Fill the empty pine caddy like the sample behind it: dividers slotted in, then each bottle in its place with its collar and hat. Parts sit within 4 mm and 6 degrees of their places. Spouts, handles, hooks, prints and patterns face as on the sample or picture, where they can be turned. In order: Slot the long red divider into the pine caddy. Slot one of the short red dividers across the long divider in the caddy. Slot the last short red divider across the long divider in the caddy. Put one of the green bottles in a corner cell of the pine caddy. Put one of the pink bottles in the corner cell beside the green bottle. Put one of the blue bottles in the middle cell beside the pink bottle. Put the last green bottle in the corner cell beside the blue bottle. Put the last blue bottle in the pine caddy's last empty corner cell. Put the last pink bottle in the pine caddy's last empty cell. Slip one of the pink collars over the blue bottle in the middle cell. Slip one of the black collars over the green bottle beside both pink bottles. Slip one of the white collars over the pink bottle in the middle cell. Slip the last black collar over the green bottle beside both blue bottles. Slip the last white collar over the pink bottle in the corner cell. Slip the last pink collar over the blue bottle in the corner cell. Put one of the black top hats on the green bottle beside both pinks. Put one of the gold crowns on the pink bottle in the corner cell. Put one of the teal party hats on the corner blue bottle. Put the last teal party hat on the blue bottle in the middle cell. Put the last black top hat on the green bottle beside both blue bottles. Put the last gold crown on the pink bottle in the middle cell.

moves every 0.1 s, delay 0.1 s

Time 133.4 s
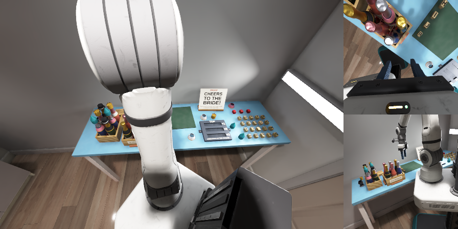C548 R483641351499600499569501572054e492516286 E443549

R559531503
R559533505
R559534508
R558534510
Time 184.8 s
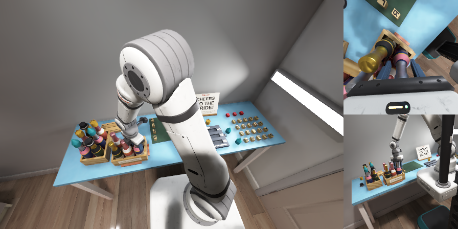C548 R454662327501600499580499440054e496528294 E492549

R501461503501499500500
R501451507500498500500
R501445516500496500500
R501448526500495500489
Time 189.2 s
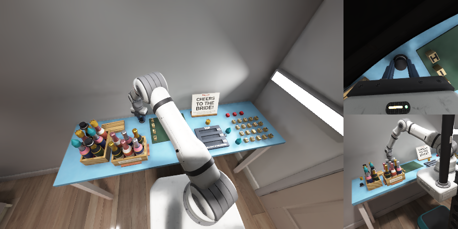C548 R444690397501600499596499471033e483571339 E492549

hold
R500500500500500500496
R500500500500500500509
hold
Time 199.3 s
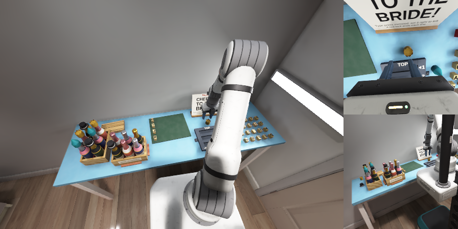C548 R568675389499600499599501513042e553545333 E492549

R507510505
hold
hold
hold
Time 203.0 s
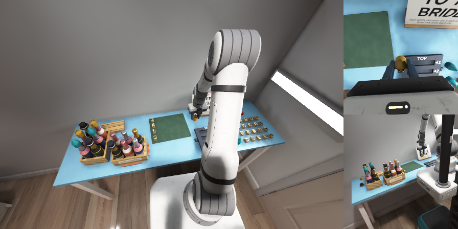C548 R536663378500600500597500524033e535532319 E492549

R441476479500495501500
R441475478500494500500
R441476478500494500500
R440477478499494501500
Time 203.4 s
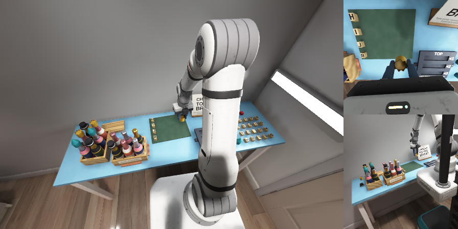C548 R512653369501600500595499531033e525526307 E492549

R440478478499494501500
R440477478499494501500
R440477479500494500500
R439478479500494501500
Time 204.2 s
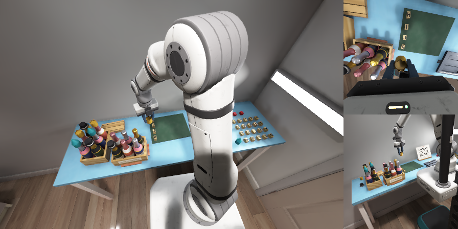C548 R465636352501600499589499546033e511522293 E492549

R436490478500495501500
R436495477500495501500
R437499477499496501500
R441503479499496500500
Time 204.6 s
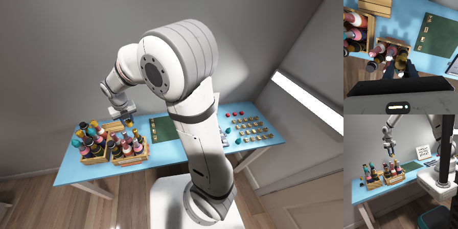C548 R440633342501600500586499552033e500525292 E492549

R448505482500497501500
R461506487500498501500
R475507491
R488508496
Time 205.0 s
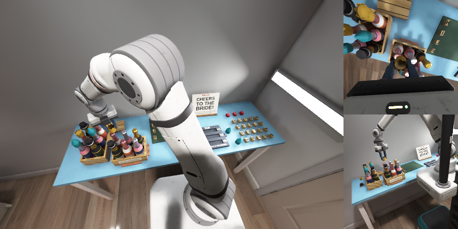C548 R423636337501600500584499554033e490530293 E492549

R496507499
R500505500
R500503500
hold
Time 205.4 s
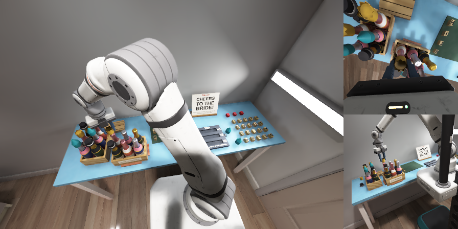C548 R422638336500600499584500554033e489531293 E492549

hold
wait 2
R501502500
R501504500
R501506500
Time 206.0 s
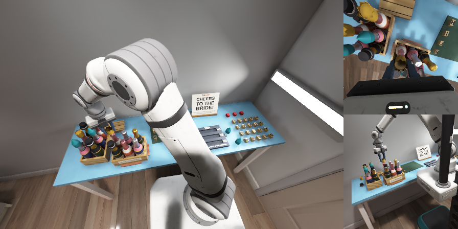C548 R422638336500600499584500554033e489531293 E492549

R500506500
R500506500
R500506500
R501506500
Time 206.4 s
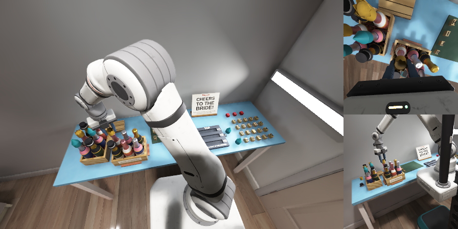C548 R422641336500600499584500554033e488532294 E492549

R501506500
R500505500
R500506500
R500506500
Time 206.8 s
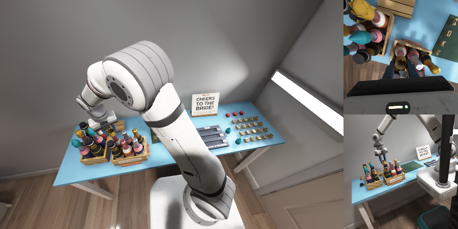C548 R422643336500600499584500554033e487532295 E492549

R500506500
R500505500
R500505500
R500503500
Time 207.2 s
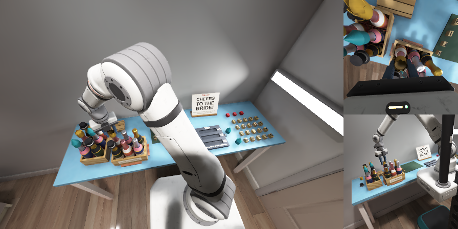C548 R422646336500600499584500554033e486533295 E492549

R500500500500500500496
hold
hold
R500500500500500500509
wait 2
R500500500500500500511
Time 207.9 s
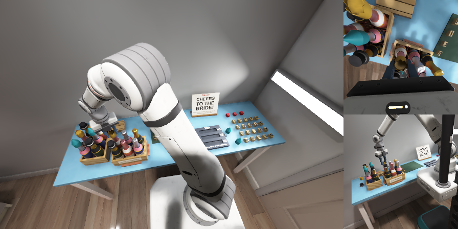C548 R422646336500600499584500554033e486533295 E492549

hold
hold
hold
R500490500
R502480500
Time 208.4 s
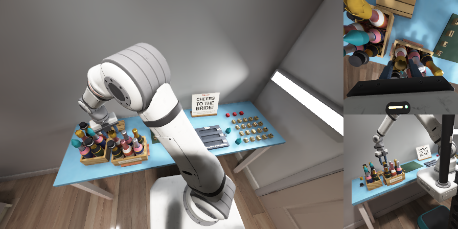C548 R422646336500600499584500554044e486533295 E492549

R508470501
R519468503500500500497
R535474507
R550483510
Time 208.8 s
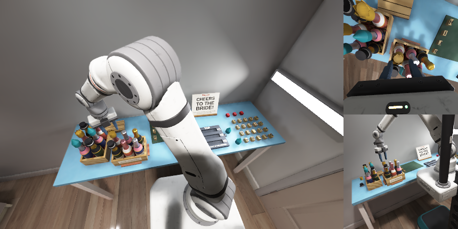C548 R427634337500600500584500554044e495527292 E492549

R561492511500500499496
R566496512
R568500513500500499503
R568503513
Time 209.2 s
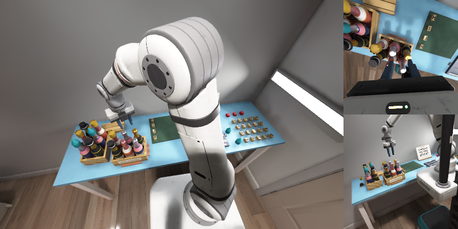C548 R451631342500600499584500554039e510521288 E492549

R567506513
R567509513
R567512513
R567513514
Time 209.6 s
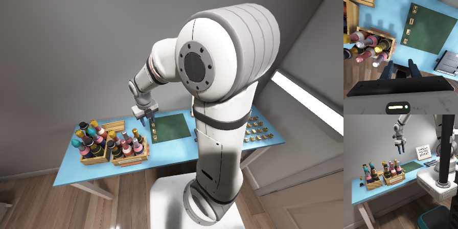C548 R478634347500600499584501554042e521519285 E492549

R567513513
R567513513
R566514513
R566515514
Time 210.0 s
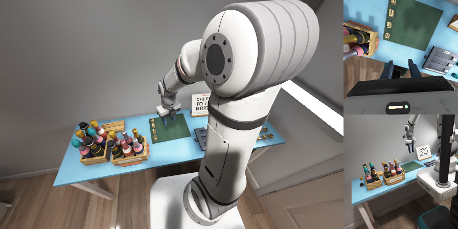C548 R505639352500600499584501554042e527518287 E492549

R567516514
R567516514
R567516514
R566516513
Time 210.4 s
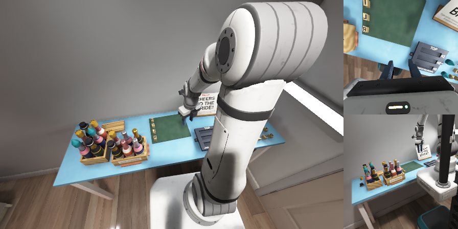C548 R531645357499600499584501554042e534520293 E492549

R566516514
R567517514
R567518514
R567518514
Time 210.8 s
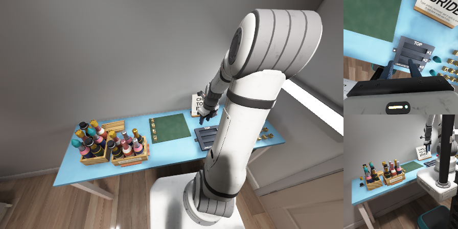C548 R557652362499600499584501554042e544524303 E492549

R566518513
R566518513
R566519513
R563520513
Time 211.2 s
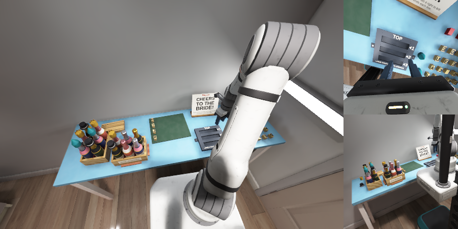C548 R583659366499600499584501554042e558531312 E492549

R552525511
R539528509
R522528506
R510523503
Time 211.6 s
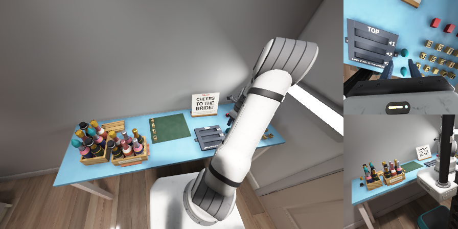C548 R602669370499600499584501554042e570540320 E492549

R503513501501499500500
hold
R500500500500500500500
hold
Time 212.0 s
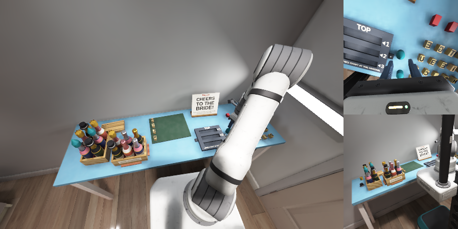C548 R604673371499600500584501555042e571542322 E492549

hold
hold
R500507500
R499514501
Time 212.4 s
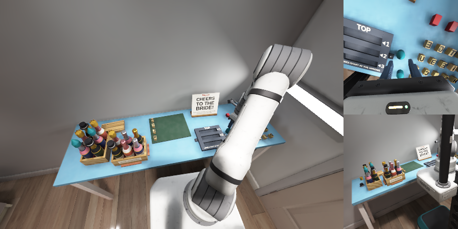C548 R604674371499600500584501555042e571543322 E492549

R499521501
R500524501
R500526500
R500526500
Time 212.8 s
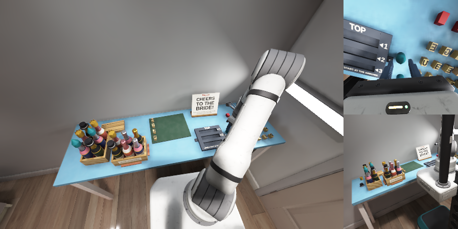C548 R603683371499600499584501555042e574548327 E492549

R500521500
R500515499
R500507499
R500502500
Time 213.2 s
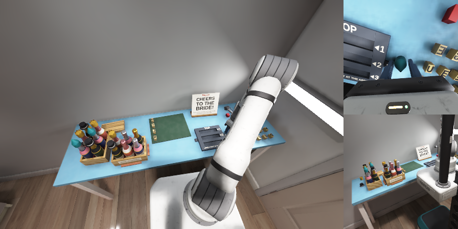C548 R603690371499600499584501555042e576552330 E492549

R500500500
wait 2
R500499500500500500497
R500499500500500500496
hold
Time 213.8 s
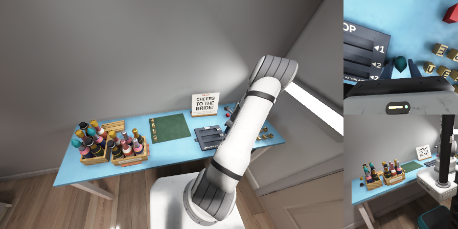C548 R603690371499600499584501555038e576552330 E492549

R500500500500500500497
hold
R500500500500500500497
hold
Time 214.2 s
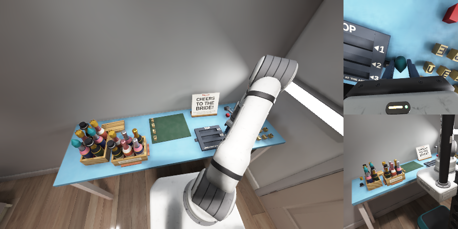C548 R603690371499600499584501555033e576552330 E492549

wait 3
R500491500
R498482499
R492471497
R483467495
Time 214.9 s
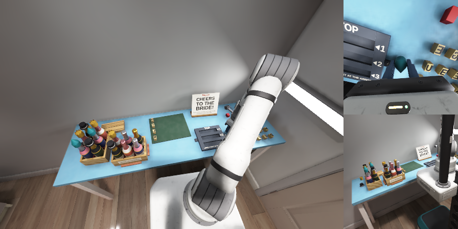C548 R603686371499600499584501555033e574548327 E492549

R468467491
R454473486
R445477483
R442478483
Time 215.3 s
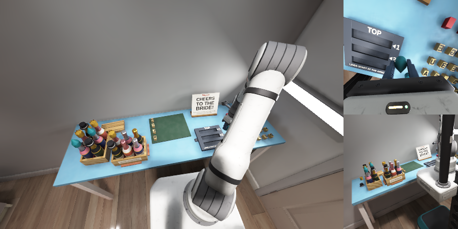C548 R589673367500600500584500555033e562536319 E492549

R441478483
R440478483
R440479482
R440479482
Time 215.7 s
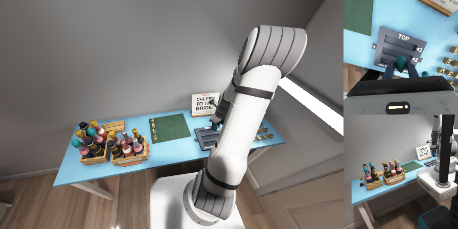C548 R565665360500600500584500555033e547527310 E492549

R439480482
R439480483
R439481483
R439481483
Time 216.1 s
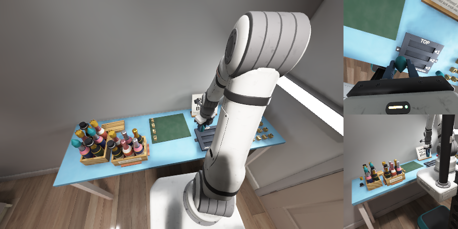C548 R541656353500600500584500555033e535521298 E492549

R439482482
R439482482
R438483482
R438483483
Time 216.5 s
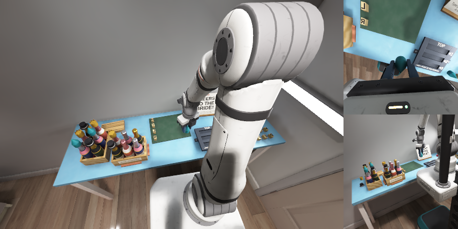C548 R517649346501600500584500555033e528518287 E492549

R438484483
R438484483
R437484482
R437484482
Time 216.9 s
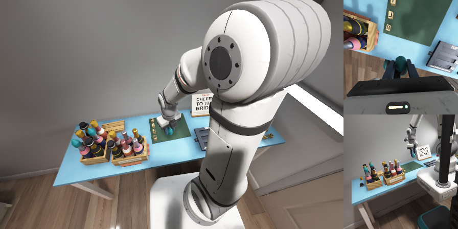C548 R493643338501600500584499555033e524518281 E492549

R437485482
R438487483
R442489484
R448491486
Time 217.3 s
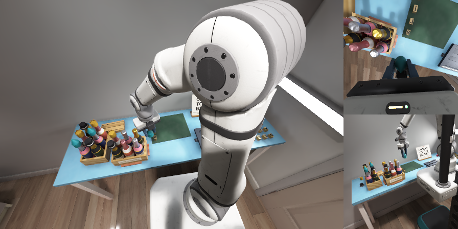C548 R468637331501600500584499555033e517518281 E492549

R461496489
R474501494
R487505497
R495506499
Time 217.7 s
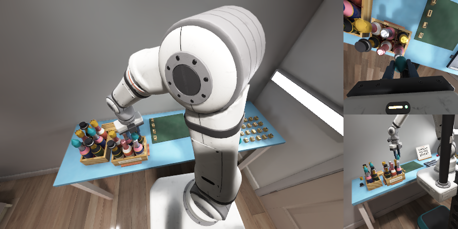C548 R455636327501600500584500555033e511520282 E492549

R499505500
R500503500
hold
hold
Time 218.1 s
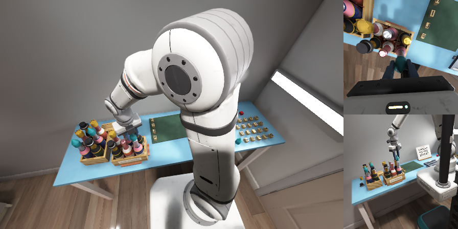C548 R454638327500600499584500555033e510520283 E492549

hold
R500501500
R500503500
R501505500
R501506500
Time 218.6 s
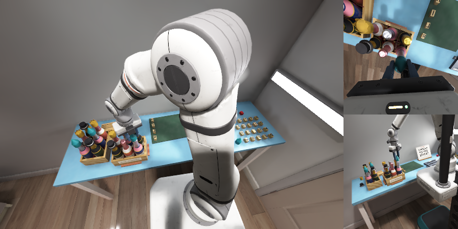C548 R454639327500600499584500555033e510520283 E492549

R500506500
R499505500
R500505500
R500505500
